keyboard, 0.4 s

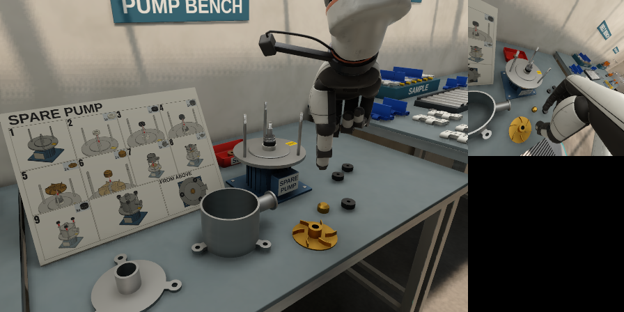R 165 233 534, 1 100 1, 25 -1 97, 17, tips 22 39 176, 22 92 177, 9 62 104, -14 57 92, -30 56 83. Base. Camera 426, -1 41 91, 100 1 0

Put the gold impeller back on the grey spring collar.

> d1 f64 s2 z6
